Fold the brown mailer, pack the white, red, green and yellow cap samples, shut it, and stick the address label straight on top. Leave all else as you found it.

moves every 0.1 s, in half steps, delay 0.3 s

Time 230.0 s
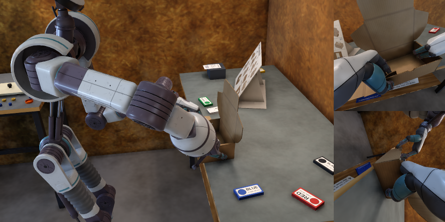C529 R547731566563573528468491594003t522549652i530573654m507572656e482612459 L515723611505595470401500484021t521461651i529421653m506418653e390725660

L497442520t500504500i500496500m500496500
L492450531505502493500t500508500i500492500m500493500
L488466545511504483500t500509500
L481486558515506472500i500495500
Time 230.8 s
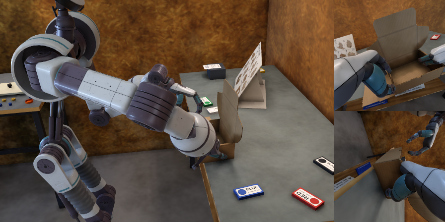C529 R547731566563573528468491595003t522549652i530573654m507572656e482612459 L514707621515596475402512486046t521475653i529408654m506408654e391723668

L476522567516504462500
L476536567516504462500
L477548564515502460500
L478556561516502462500
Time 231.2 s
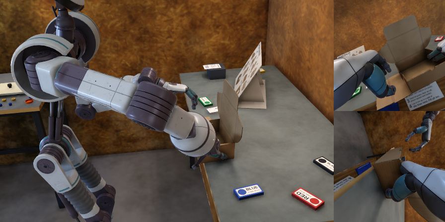C529 R547731566563573528468491594003t522549652i530573654m507572656e482612459 L510707635537592485407536493051t521477653i529407654m506406654e369717681

L480554556513500464500
L484544547510500472500
L488534533508500480500
L495520516
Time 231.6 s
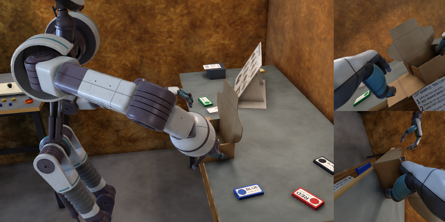C529 R547731567563573528468492594003t522549652i530573654m507572656e482612459 L506715648559580493419559500055t521480653i529405654m506404654e345710683

hold
hold
hold
hold
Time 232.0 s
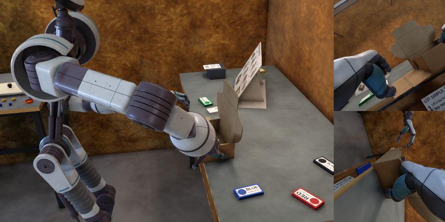C529 R547731567563573528468492594003t522549652i530573654m507572656e482612459 L504721655570571497429570504055t521480653i529405654m506404654e336707679

hold
L503500501
L504500500
hold
hold
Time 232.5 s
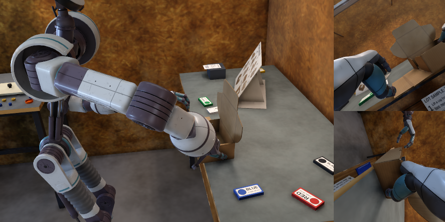C529 R547731567563573528468492594003t522549652i530573654m507572656e482612459 L504721655570571497429570503055t521480653i529405654m506404654e336707678

hold
L502528504499500498500
L505556504
L508574503
L514568501502502499500
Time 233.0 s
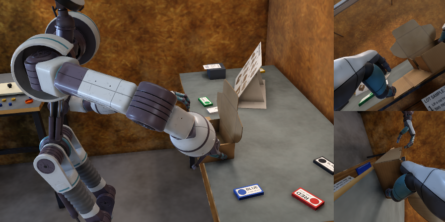C529 R547731567563573528468491594003t522549652i530573654m507572656e482612459 L505721655570571497429570503055t521480653i529405654m506404654e336708678

L530550505
L545526508
L551496507
L544478506
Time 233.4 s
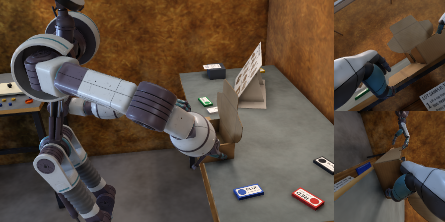C529 R547731567563573528468492594003t522549652i530573654m507572656e482612459 L506733656571570496430571503055t521480653i529404654m506404654e337709675

L529454503
L518436500t501500501
L511424490498500501500
L512418480
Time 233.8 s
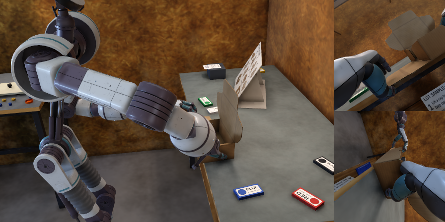C529 R547731567563573528468492594003t522549652i530573654m507572656e482612459 L515734657571570496430571504056t521480653i529404654m506404654e345712677

L513418468496500500500t500498500
L513418459496500500500e530510500
L512424451491500500500t500497500e535516488
L512428442491500500500e540522477
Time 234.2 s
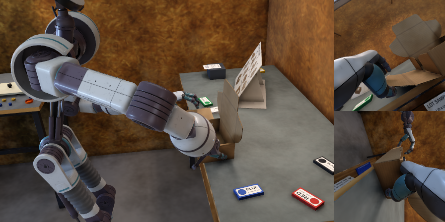C529 R547731566563573528468491594003t522549652i530573654m507571655e482612459 L517720655571570496430571504057t522482653i529405654m506404654e349712681

L514440432489500501500t500497500
L515448426491500500500
L517464425491500500500t500498500
L515476429491500500500
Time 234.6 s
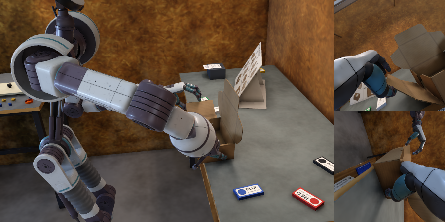C529 R547731566563572528468491594003t522549652i530573654m507571655e482612459 L519704646571570492429571500056t521480653i529404654m506404654e356715679

R498516501500498496500 L512486442493500499500
L511490453496500500500
L508496473t501499500
hold
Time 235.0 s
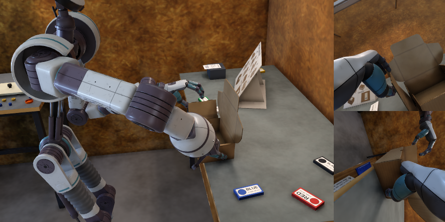C529 R547731566563572528468492594003t522549652i530573654m507571655e482612458 L522696631570570488429570496055t521479653i529404654m506404654e364721666

hold
L500502500
Lt502500499
R499518498 L505506488498502501500e503498510
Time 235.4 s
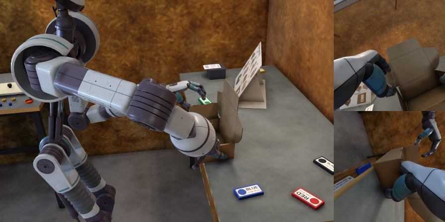C529 R547731566563572528468492594003t522549652i530573654m507571655e482612459 L523694624570570487429570494054t521479653i529404654m506404654e367723660

L512516471498504501500e511500508
R499520498 L518524461501506502500t501501500e517502502
L519530458505508502500e521504500
L519524467512510505500t501501501e532500526
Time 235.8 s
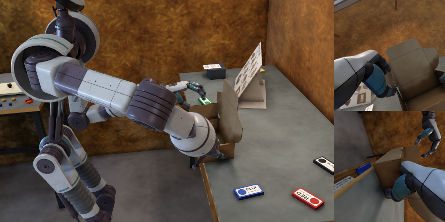C529 R547731567563572528468492594003t522549652i530573654m507571655e482612459 L523695624570570486429570494054t521479653i529404654m506404654e367723660

L518522486522512511500t501501501
L516518501530514514500
L515520508533516516500t502503500
L514520506534516518500t502503500
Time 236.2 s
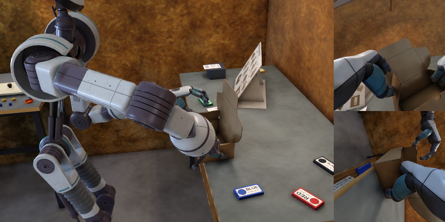C529 R547731567563573528468492594003t522549652i530573654m507571655e482612459 L526699616568571486428569501054t521478653i529405654m506404654e371723662

L516518505533516519500
L515520503532516517500t501505500i500496500m500497500
L516522505532518517500t500508500i500493500m500493500
L514522506529522512500t500508500i500492500
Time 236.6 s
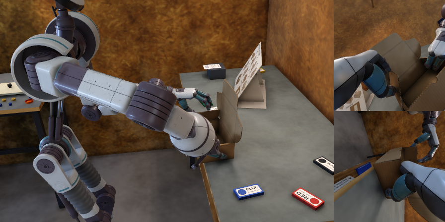C529 R547731567563573528468492594003t522549652i530573654m507571655e482612459 L528703618560580496423559523055t522480653i529404654m506404654e384719679

L513520507523528506500t500507500i500491500m500496500
L509518509519534501500t499501500i500492501
L509516509518536500500t499499500i500493501
L509516509516536501500
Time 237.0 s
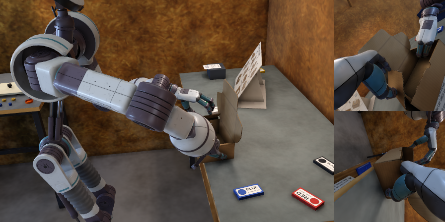C529 R547731567563573527468492594003t522549652i530573654m507571655e482612459 L529707619553585508422544544067t522487653i530401654m506398654e397712693

L508516507516536501500t500498500
L509522504514538501500t500499500i499500500
L509530500512540505500i499503500
L512534496509540509500t500496500i500499500m500503500
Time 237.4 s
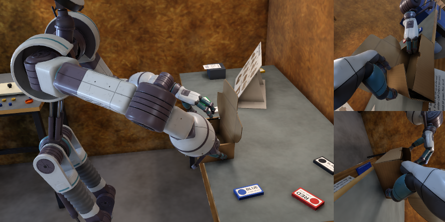C529 R547731567563573527469492595003t522549652i530573654m507571655e482612459 L530710620555583506436537567072t521488653i530393655m506397654e404700711

L512536493508538511500t500495500m500505500
L512536493511536512500t500500501
L510530493517534511500t500502500i501500500m500505500
L507522492522532511500m500505500
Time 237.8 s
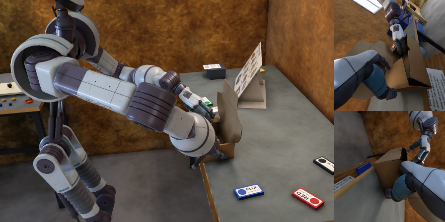C529 R547731567563573527468492595003t522549652i530573654m507571655e482612459 L532714620554584500455528585072t521487653i529391655m506398654e414684724

L504520491522530511500t500501500m500499500
L505522493519524510500t501491500i501506501m500501500
L508522498515516508500t501479498i500514500m500505499
L512522501512506505500t502468494i500521499m500510498
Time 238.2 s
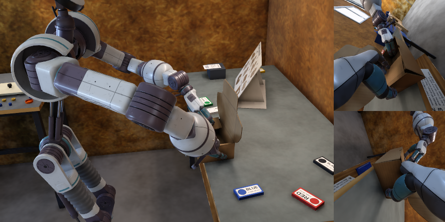C529 R547731567563573527468492595003t522549652i530573654m507571655e482612459 L533720619549587498475516596069t521486653i529389655m506404654e426673729

L514524506511500503500t502469493i500522498m500511498
L516524505507498505500t503473493i500521497m501513498
L519526501503498505500t503475493i500516497m501512498
L521530498499500507500t502476493i500513497m500511498
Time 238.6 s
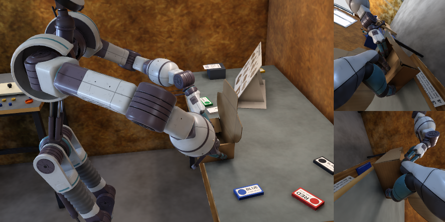C529 R547731567563573527468492595003t522549652i530573654m507571655e482612459 L533724619544590503486504599046t522471652i529400655m506409653e433670727

L520530494499500507500t502481496i500506499m500507500
L520532494498500510500t501488498i500499500m500502501
L520536494501498511500t501495500i500494502m500500502
L517534498498498510500t502485496i500501500m500503500
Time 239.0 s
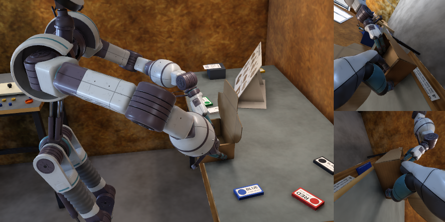C529 R547731566563573527469492595003t522548652i530572653m507571655e482612459 L536728622541591507485500599018t522460650i529420652m506423651e435671725

L512522501496500505500t503476492i500508498m500507498
L506512506493502499500t504474491i500510497m500508497
L504510507493502499500t504471490i500513497m500513497
L506508506493502499500
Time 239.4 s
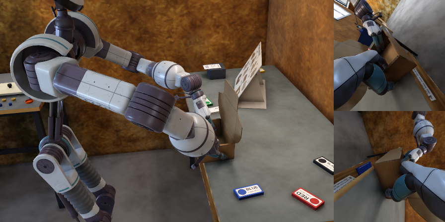C529 R547731566563573527469492595003t522548652i530572653m507570655e482613458 L538732621536593507485499599024t521463652i529417653m506421653e439672723

L504508507490502498500t503474491m501513496
L504508507489504497500
L502506508486504496500t503475491i500512496m501513496
L501504506486504496500
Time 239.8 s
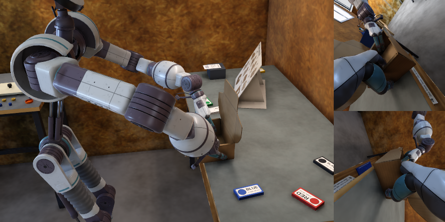C529 R547731566563573527469492595003t522548652i530572653m507570655e482613458 L538732622536593502487503599018t521459651i529420653m505422654e437671724

L502502504486504496500t503478492m500511497
L502500504489504497500i500508498m500512496
L502500504489504497500t503479492i500509497m500513495
L502502504491502496500t503479492i500511497m501515495
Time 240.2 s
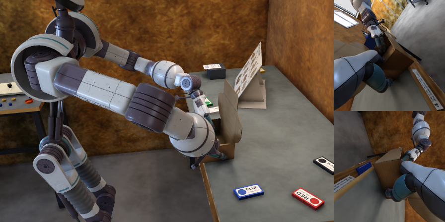C529 R547731566563573527469492595003t522548652i530572653m507570655e482613458 L537732624539592493490512599004t522451649i529427651m506427653e433671727

Lt503478492i500512496m501516494
L504502503
hold
hold
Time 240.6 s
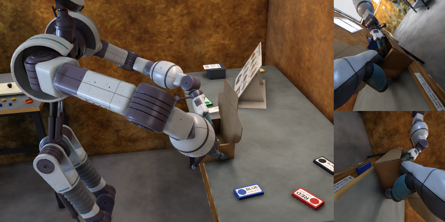C529 R547731566563573527469492595003t522548652i530572653m507571655e482613458 L537732624541590486494518598004t522450650i530426652m505427654e431671728

L503502501501498493500t502480492i499511496m501514493
L500502500503496485500t501487496i499507498m501512495
L498504501507494474500t501491497i500504499m501511495
L497504499508492469500t500494498i500503499m500510496
L496504497509492466500t500496499i500502499
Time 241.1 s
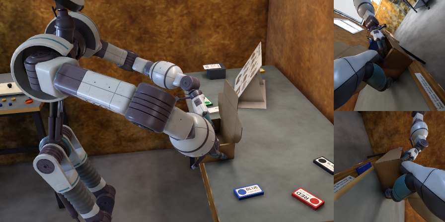C529 R547731566563573527469492595003t522548652i530572653m507570655e482613458 L537732624543589485494519598003t522450651i530426652m506427655e430671728

L496502497509494466500t500498499i500501499
L497504499509494466500t500498500
L497502499508494469500t500498500i500499500m501511495
L497504499505494475500t499499500m501510495
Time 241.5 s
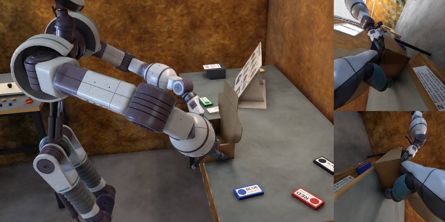C529 R547731566563573527469492595003t522548652i530572653m507571655e482613458 L537732624559580492493515599005t522451651i529426652m505426656e424673730

L498502501504496482500t498499499i500497501m501508496
L501504502503498489500t498497499
hold
hold
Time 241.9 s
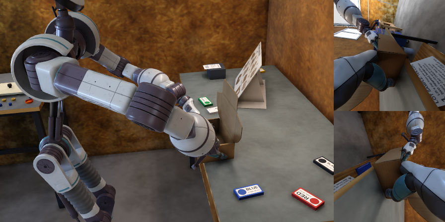C529 R547731567563572528468492594003t522549652i530573653m507571655e482612459 L536731624574567498492511599007t522454652i529425652m506428655e415679728

hold
R499506498501500497500t503527488m500487494 L501504502501500497500t500495498i500502500m500509496
R504496498502500499500t503525489i499486494m500488494 L504502500499500498500t500487496i500506499m500511495
R519494490502502499500t503523490i499487495e495502496 L525502491499502498500t501484494i500508498m501512494
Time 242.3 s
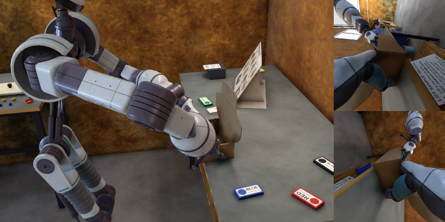C529 R547731567563572528468492594003t522549652i530573654m507571656e482612459 L536731624576565499492511599008t521454652i530423653m506428655e414681727

R539496479502504499500t502522491i499488495m500489494e496504497 L549502481499504498500t501483494i500508497m501514493
R550500471502506499500e501504502 L565502473501506497500i500506498
R552506470500506500500t502521492m501489495e503504505 L566506472500506500500
R553504472500506500500t502520492i500488496m501489495e503506505 L566504472500506500500i500505499
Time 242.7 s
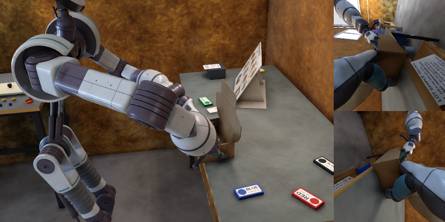C529 R548730566563573528468491594003t522549652i530573654m506571656e482611459 L538731624576565498493511599005t521453652i530427652m506428655e415680727

R556500473502506499500i500489496e503508505 L567502473500506500500t502483494
R552504470502506499500e503510505 L565506473500506500500
R552504470500506500500e502512504 L565504473499506498500
R547500473499506498500e501512502 L559502475499504498500
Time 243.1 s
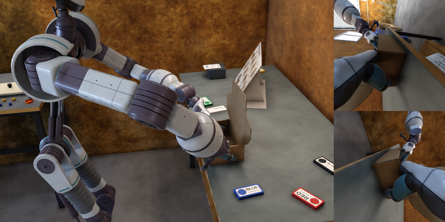C529 R559730560564573525472491596003t522548652i530573653m506572655e483611460 L551730618576565495497511599004t521453652i530428652m506428655e429678723

R536506479t501515495i499492497m501492496e502512504 L548506479500504500500t501487496i500503499m500511496
R520504487t500505499i500497499m500497499 L526504489t500496499i500501500m500504499
R509500495500502500500t500499500i501500500m500501500 L510502497t500501500i500499500m501500500
Ri500501500 Lm501499500
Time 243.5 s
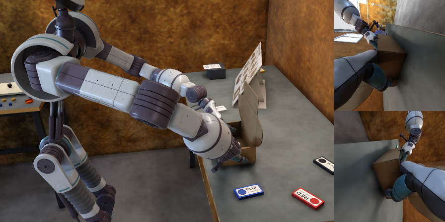C529 R569730555565573523476491597003t522549652i530573654m506572656e484612462 L564731613576565492501511599004t521453652i530428652m506429655e442676717

Rm500501500 L498502501499500498500t500501500i500499500m500499499
R500500500t500499500i500501500 Li500499500
Rt500497500i500503500m500503500 Lt500503500i500497500m500497499
Rt499491500i500508500m500508499 Lt500509500i500492501m500491499
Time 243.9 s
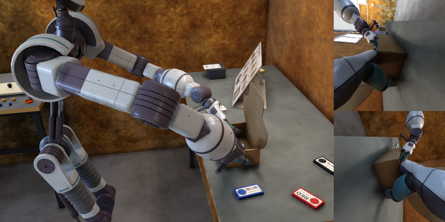C529 R572730553565573522477491597007t522547652i531575654m506573656e484612462 L567731611575565491502510599008t521455652i530427653m506427656e446675715

Rt499487500i500513500m500512498 Lt500512500i500489501m500489499
Ri500509501m500508499 Li500491501m500493500
Rt500494501i500503501m500503500 Lt501505501i500495501
Rm500499500 Li500499501
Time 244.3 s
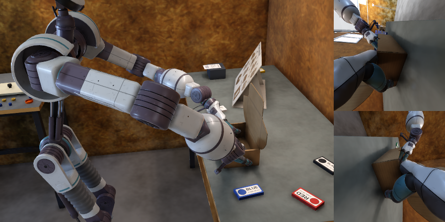C529 R572730553565573522477491597014t522543652i530578654m506577656e484612462 L567731611575565491502511599014t521458652i530423653m506423654e446675715

Ri499497500 Li500501500
Ri499497500 Li500502500
Li500502500
hold
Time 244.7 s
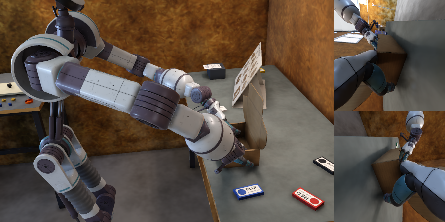C529 R572730553565573522477491597032t521533653i530586655m506584655e484613462 L567731611575565491502511599032t521468653i530414654m506416654e446675715

hold
R500496500499500498500t500497500i500503500m500503500 L500494500t500504500i500496500m500496500
R500488500t500493500i500506500m500506500 L500484500t500507500i500493500m500493500
R497478499503502501500t500493500i500507500m500507500 L498472501496498502500t500507500
R493466499506506508500 L494466501495498507500
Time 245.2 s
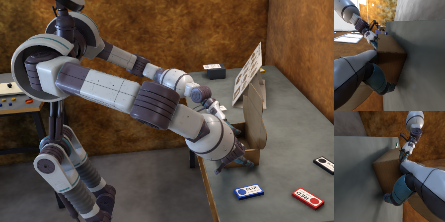C529 R572730553565573522477491597030t521533653i529584655m506584655e484613462 L567731611575565491502511599031t522467653i530417654m506416654e446675715

R485454497512512514500 L488456502490494515500
R480438497517518518500 L485442501484492522500
R476434497518520522500 L480434501480490526500
R473432496518520522500e470464464 L480432506478490527500t500501500i500499500m500499500
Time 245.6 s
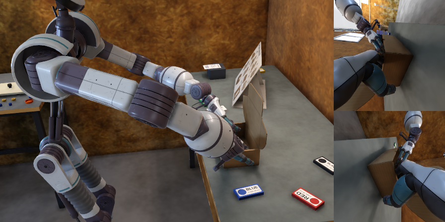C529 R571725553564574522480488597044t521526653i529591655m506591655e483610460 L566725611573567491501513599044t521474653i530410655m506409654e446674716

R465436494516518521500t500496500i500503500m500504500e463470456 L479440520482490530500t500504500i500495500m500496500
R451442488512518519500t500492500i500507500m500507500e451478447 L482452543487492532500t500508500i500492500m500492500
R427450482506518515500t500489500i500510500m500510500e434490431 L486474573496494531500t500511500i500490500m500490500
R408450476502520512500t500488500i500511500m500511500e410504414 L491492599502498529500t500512500i500489500m500489500
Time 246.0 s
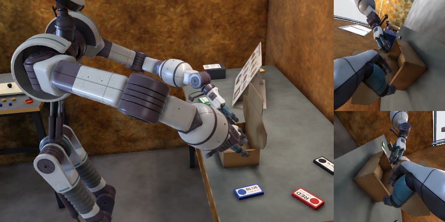C529 R565712552556579523496475597045t521526653i529591655m506591655e478603454 L562712612561578486490525596046t521475653i530409655m506409654e445670720

R399460463500524513500t500491500i500509500m500509500e399522411 L490510614507500530500i500492500m500492500
R414460453499526514500e396524419 L494508616509498529500
R464474435498530517500e427504448 L494506616509498529500
R515492422496532518500 L495510618509498529500
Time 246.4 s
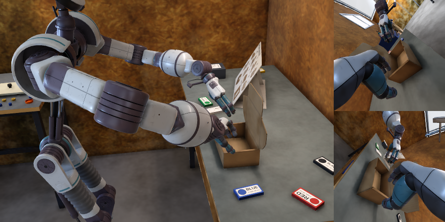C529 R550702548550584519512472595068t521514653i530602655m505603655e465601440 L558709627545588486482524595070t521487653i530397655m506397654e443662727

R564510419493530517500 L497514619509498529500
R586516423494526514500 L499514618509498529500
R600516429493524513500 L496514617510498531500
R600522432493524513500e556458545 L494516614509500529500
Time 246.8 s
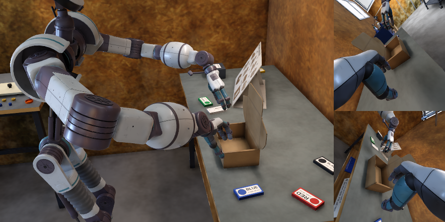C529 R544698534544590507535476591075t521510653i530606655m505606655e449603428 L556710650527596491477515596075t521490653i530394655m506394654e440655732

R601518435495522512500e557472549 L494526596509500525500
R601518438495522512500e548504540 L495540575508500519500
R606518444497522511500e538548525 L497556545505500513500
R609522445498522513500e533580519 L500564522504500507500
